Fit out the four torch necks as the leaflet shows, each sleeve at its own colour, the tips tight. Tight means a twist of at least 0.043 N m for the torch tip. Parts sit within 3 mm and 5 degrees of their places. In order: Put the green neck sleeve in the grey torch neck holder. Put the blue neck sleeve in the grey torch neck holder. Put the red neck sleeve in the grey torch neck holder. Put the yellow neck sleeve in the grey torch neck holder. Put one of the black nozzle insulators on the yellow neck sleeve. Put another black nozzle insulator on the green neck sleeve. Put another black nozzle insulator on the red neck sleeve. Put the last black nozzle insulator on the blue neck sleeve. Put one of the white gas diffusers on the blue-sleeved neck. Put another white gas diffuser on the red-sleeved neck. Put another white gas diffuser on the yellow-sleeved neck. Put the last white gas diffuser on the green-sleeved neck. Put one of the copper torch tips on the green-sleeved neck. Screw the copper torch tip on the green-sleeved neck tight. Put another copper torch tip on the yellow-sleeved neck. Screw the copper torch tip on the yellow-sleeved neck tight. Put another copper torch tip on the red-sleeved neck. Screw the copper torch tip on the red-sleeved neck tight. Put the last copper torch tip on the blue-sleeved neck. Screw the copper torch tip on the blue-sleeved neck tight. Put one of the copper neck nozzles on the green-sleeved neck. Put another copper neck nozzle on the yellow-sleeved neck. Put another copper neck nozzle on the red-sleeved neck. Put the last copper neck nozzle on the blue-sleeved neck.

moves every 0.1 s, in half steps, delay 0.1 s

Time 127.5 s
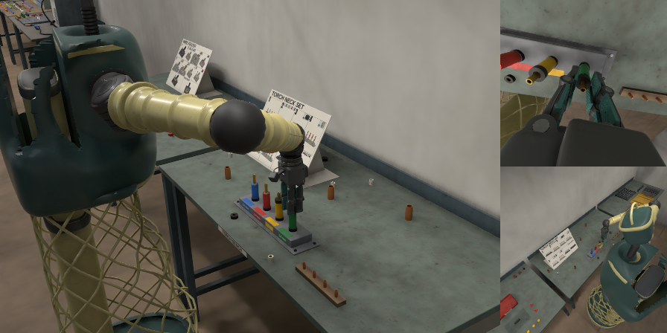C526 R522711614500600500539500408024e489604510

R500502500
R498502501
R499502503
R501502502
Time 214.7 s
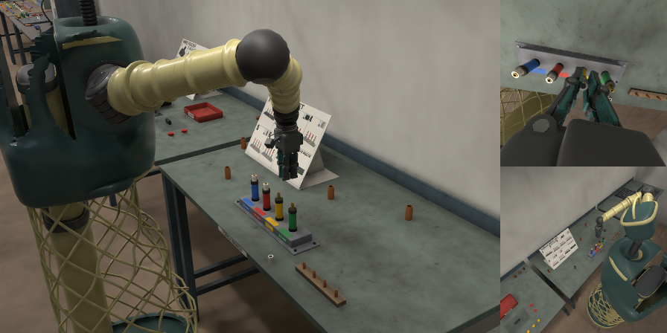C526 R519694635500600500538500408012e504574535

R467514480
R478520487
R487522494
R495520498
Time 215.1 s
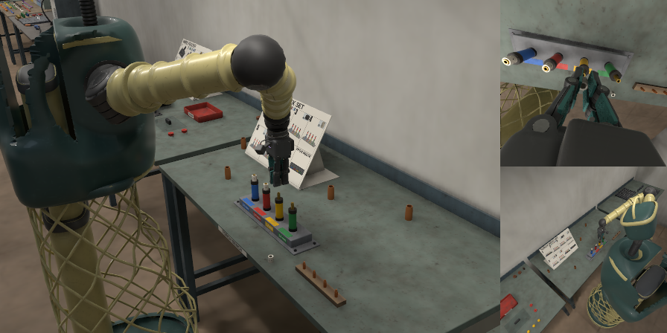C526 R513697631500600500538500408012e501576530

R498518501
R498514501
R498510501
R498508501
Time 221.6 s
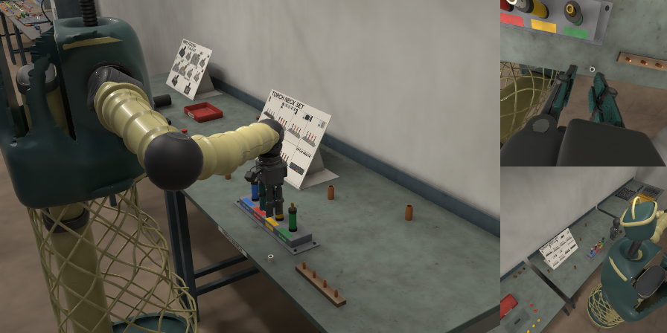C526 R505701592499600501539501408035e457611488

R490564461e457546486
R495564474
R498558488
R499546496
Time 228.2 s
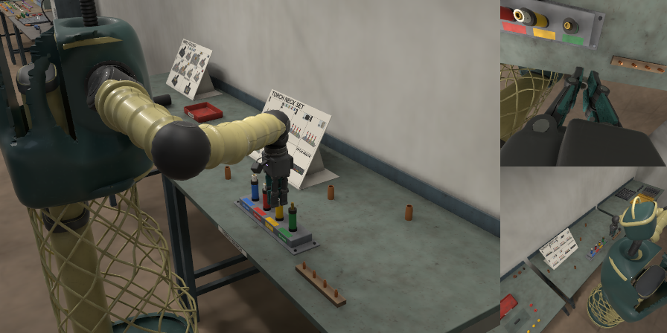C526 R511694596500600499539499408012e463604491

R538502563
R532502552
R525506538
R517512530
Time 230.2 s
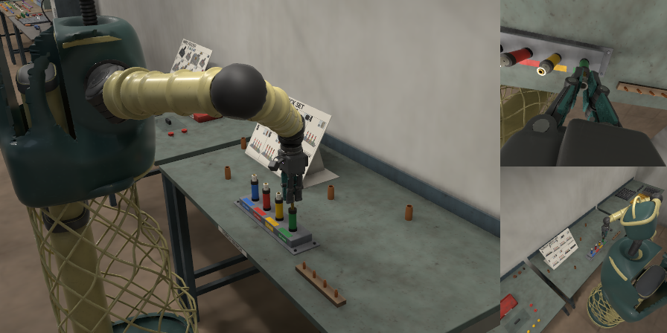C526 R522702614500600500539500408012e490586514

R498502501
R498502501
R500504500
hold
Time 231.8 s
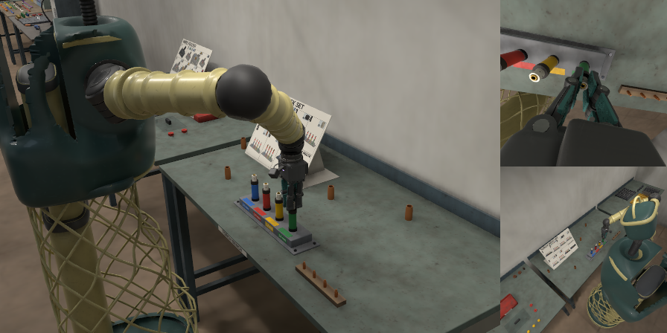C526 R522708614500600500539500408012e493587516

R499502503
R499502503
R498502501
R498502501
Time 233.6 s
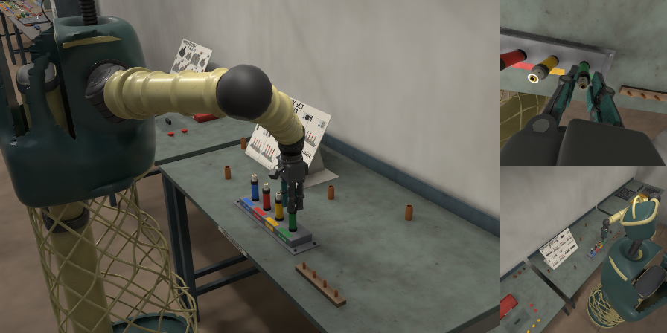C526 R522709614500600500539500408026e493587516

hold
R500494500
R500486500
R498478501
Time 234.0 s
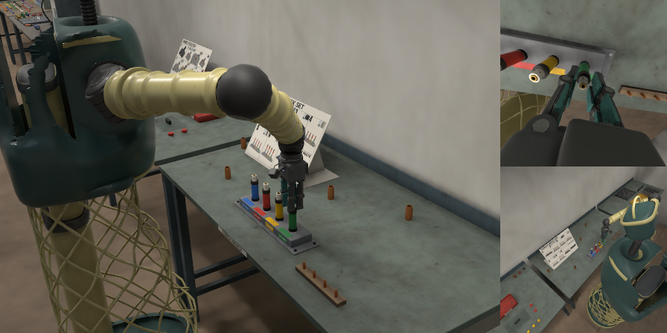C526 R522708614500600500539500408026e493587516

R498474501
R499472503
R499472503
R499476503
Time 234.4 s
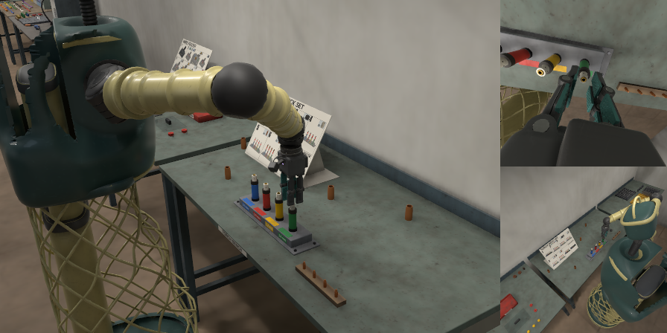C526 R522702614500600500539500408026e491586514

R501482502
hold
R500498500
hold
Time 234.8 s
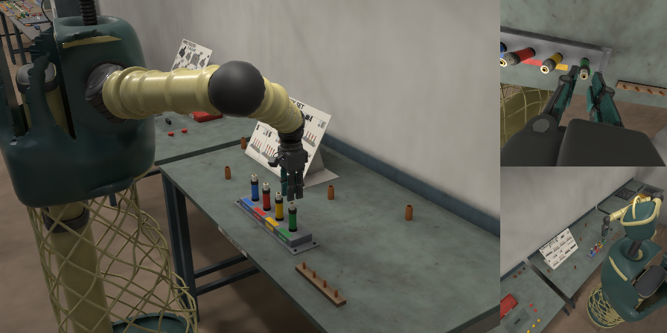C526 R522699614500600500539500408026e489585514

hold
B500500499
B500500489
B500500471
R497500497 B500500456
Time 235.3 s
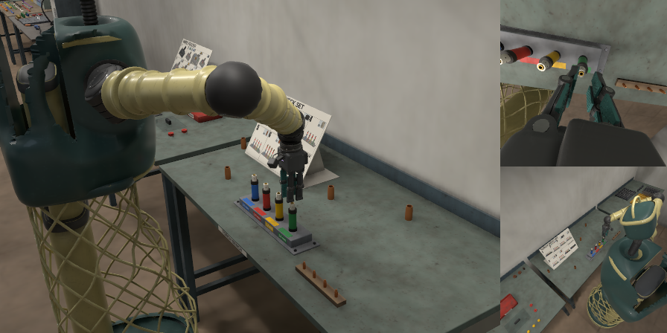C526 R522699610500600500536500407026e488584512

B500500451
R497498499 B500500455
B500500468
B500500486
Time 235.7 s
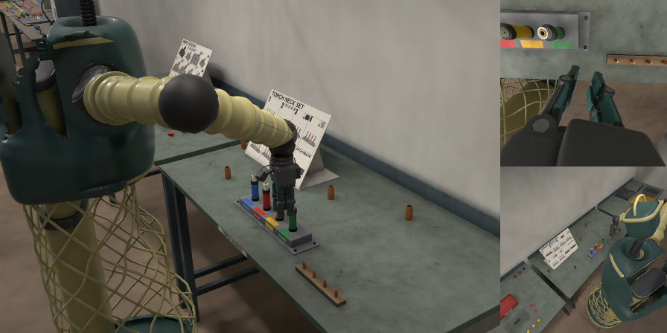C526 R514699588500600500523500403026e467585496

R503500508
hold
hold
hold
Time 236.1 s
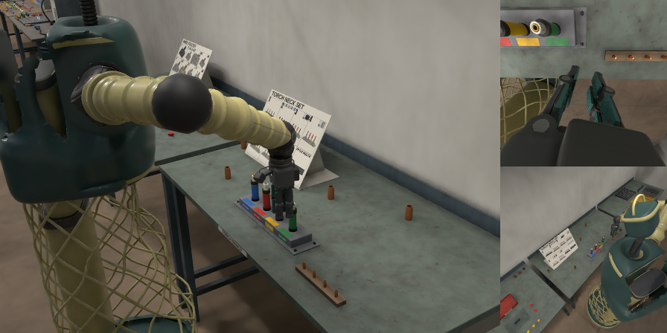C526 R513699588500600500522500402026e463585494

R504500492500504500500
R512502485500508500500
R517502477500512500500
R522504466500514500500
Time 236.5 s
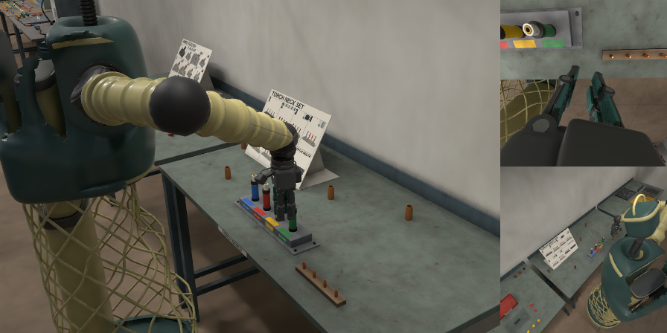C526 R515700585500600500518500402026e462585493

R528506455500518500500
R532506450500524500500
R536506446500526500500
R537506446497526499500
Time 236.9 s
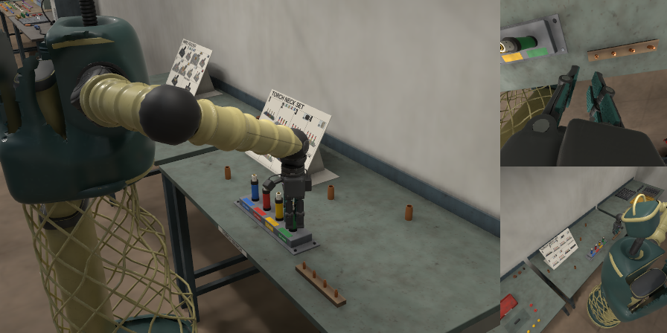C526 R522701575500600501502501400026e458588490

R537508444497526499500
R537510444500524500500
R537508444500524500500
R537506444499526498500
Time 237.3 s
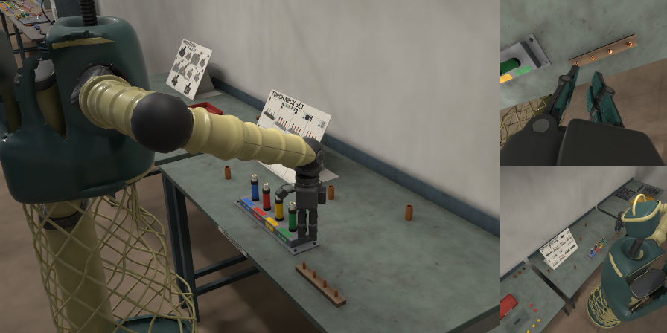C526 R530703562500600501483501401026e454591487

R535506444497526499500
R535508444498526501500
R537510446500526500500e497512497
R537512446499524498500
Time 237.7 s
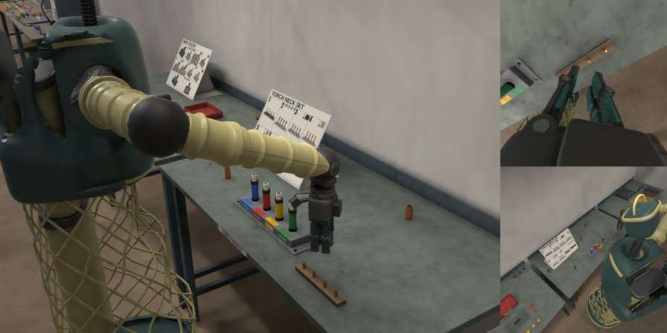C526 R539705549500600500463500407026e452592486

R534522447499522498500
R530530455500518500500
R524540466498510501500
R517544477
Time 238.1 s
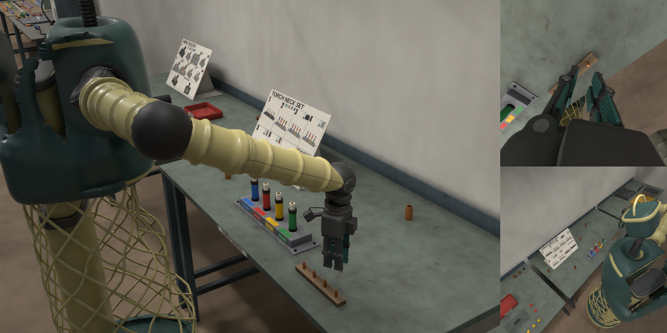C526 R546711538499600501450500414026e454595486

R508542488499500498500
R502536495
R501530497
R500524500
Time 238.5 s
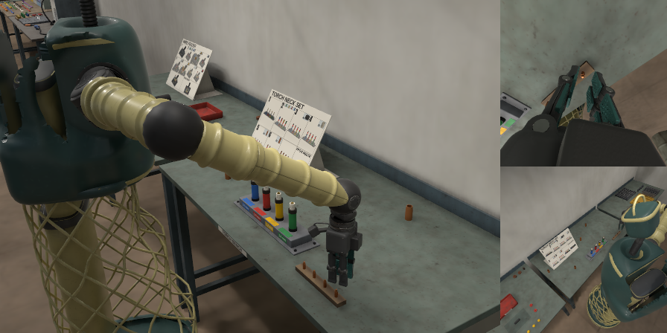C526 R548720535500600500449500414026e459596489

R499520503
R498516501
R498512501
R498510501
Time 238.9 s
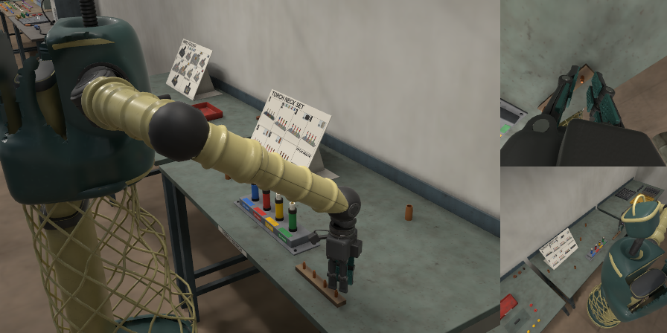C526 R548725535500600500449500414026e461597490

R498508501
R501504502
hold
hold
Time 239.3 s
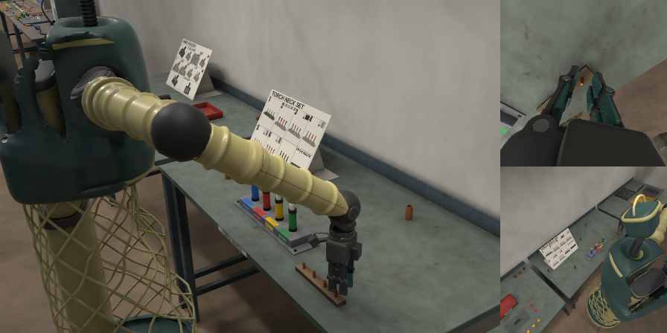C526 R548726535500600500449500414026e462597491

hold
hold
hold
R498498501
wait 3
R499506503
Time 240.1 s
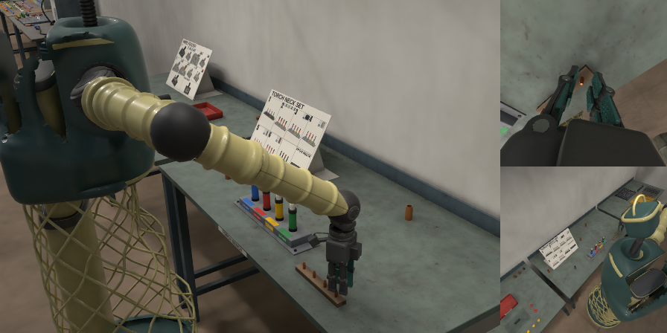C526 R548726535500600500449500414026e462597491

R499512503500500500503
R499516503500500500503
R499516503500500500497
R499516503
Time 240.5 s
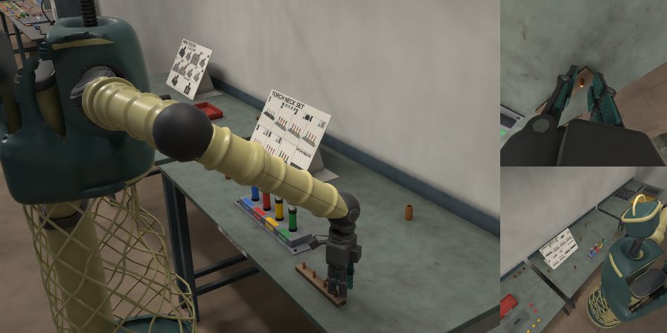C526 R548729535500600500449500414029e463598491

R499516503
R499512503
R498510501
R498508501
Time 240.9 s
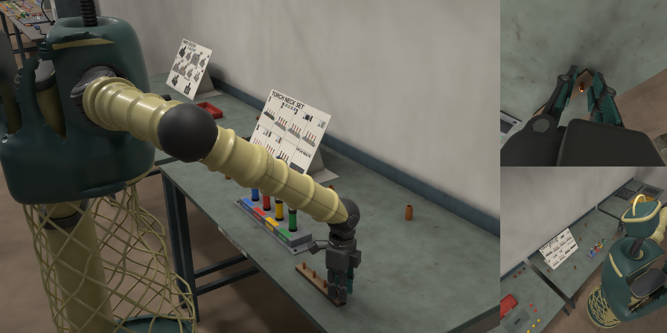C526 R548732535500600500449500414027e465599493

hold
R501500502
hold
hold
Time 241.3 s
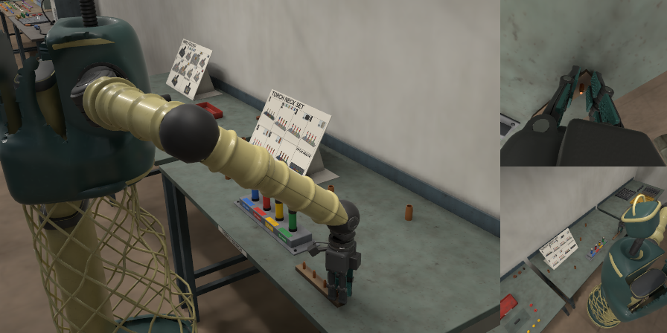C526 R548734535500600500449500414023e466599493

R498498501500500500491
hold
hold
hold
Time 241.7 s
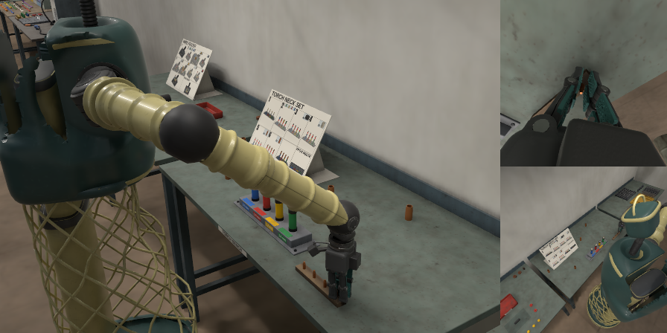C526 R548734535500600500449500414014e466599493

R500500500500500500486
hold
hold
hold
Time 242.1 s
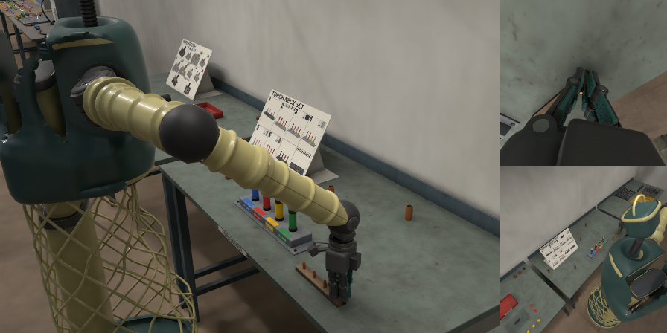C526 R548734535500600501449500414008e466599493

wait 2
R499496503
R498494501
R498490501
R499488503
R499486503
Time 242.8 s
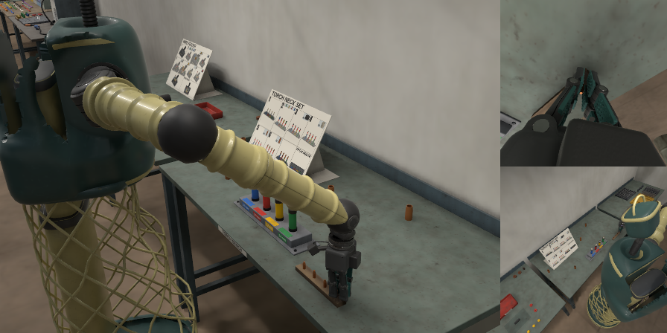C526 R548732535500600501449500414008e465599492

R499482503
R500478500
R500478500
R499482503
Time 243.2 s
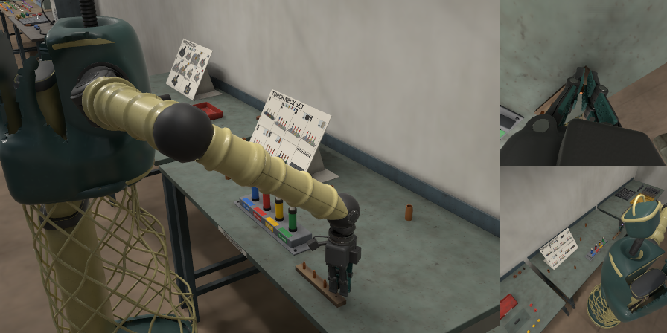C526 R548728535500600501449500414008e463598491

R501486502
R501492502
hold
hold
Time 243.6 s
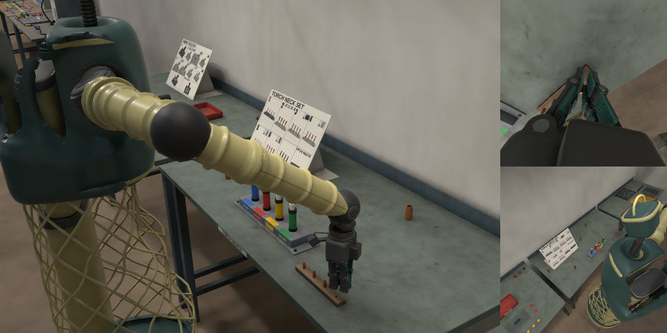C526 R548726535500600500449500414008e462597491

R498490501
R498478501
R498466501498498501500
R499458503498492501500
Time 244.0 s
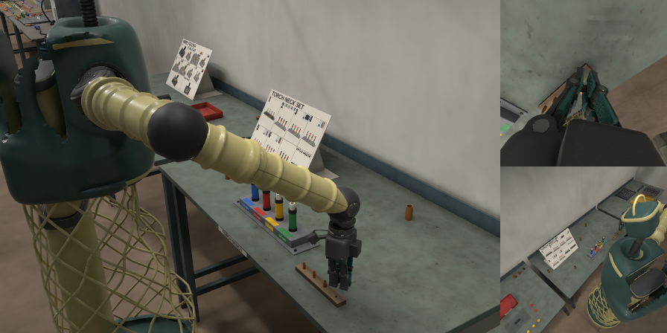C526 R548723535500600500449500414008e460597490

R500446504500482500500
R498436505500474500500
R496432512500468500500
R495430521500466500500
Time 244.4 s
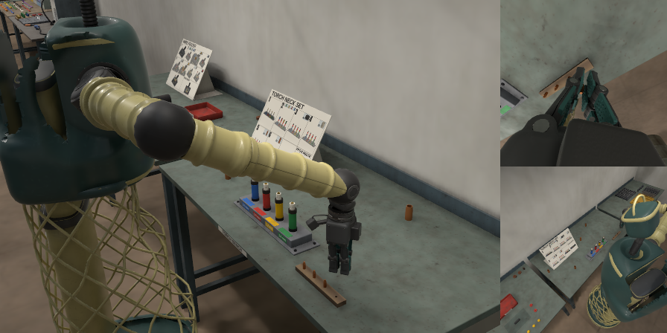C526 R547711536500600500463500407008e455595487

R493436533498466501500
R488444543499466503500
R484456555501466502500
R481468563500466500500
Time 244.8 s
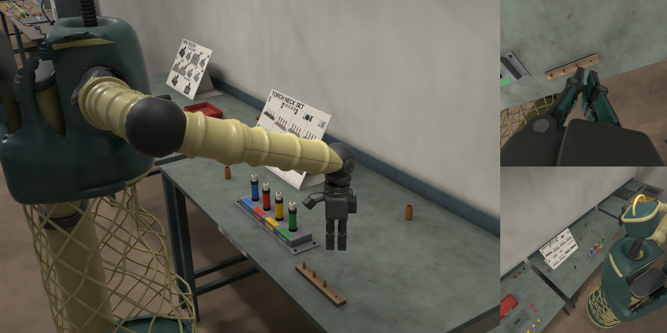C526 R545697543500600500489500401008e451592485

R478482568500466500500
R480490572500466500500
R480494572501466502500e528486517
R480496573501466502500
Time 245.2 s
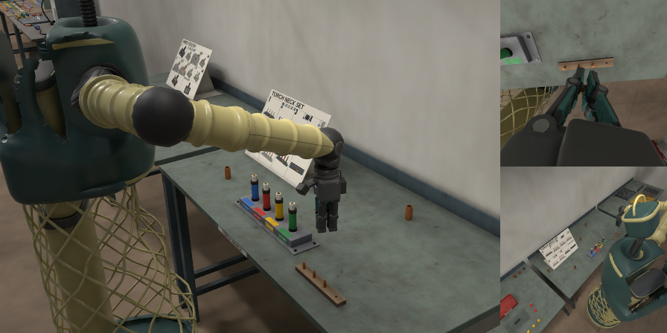C526 R541694558500600499516499401008e455588488

R480498573500466500500
R480498572502466499500
R480498572502466499500
R480496572500466500500
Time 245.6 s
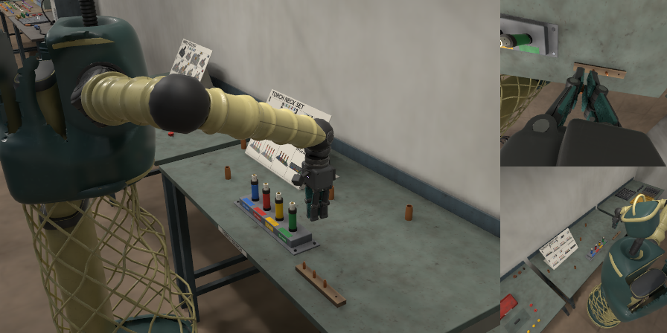C526 R536694574500600500541500409008e462584494

R480496572501468502500
R480498572501468502500
R480498572502466499500
R480498572502466499500
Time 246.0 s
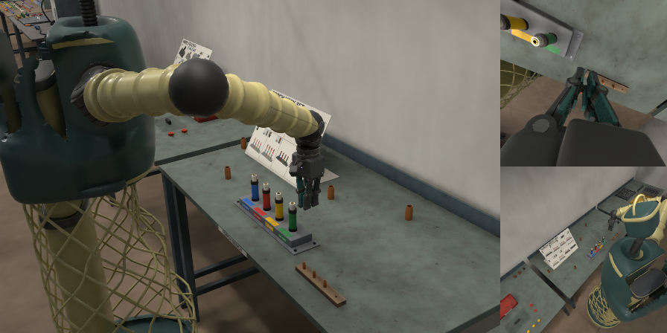C526 R532693590500600499563499423008e471579501

R479498570500476500500e539490537
R478498568500486500500
R481498563
R482500556
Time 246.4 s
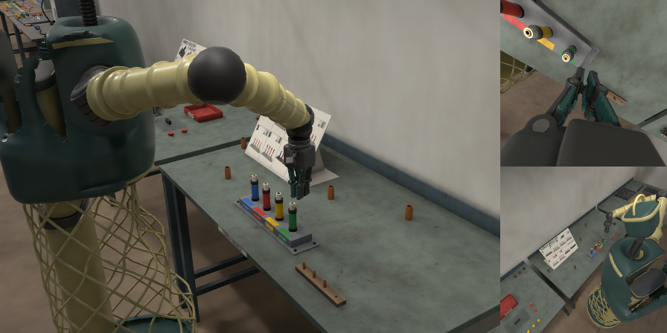C526 R527693605500600499575499434008e480576510

R486506548
R490512538
R494518524
R497520514
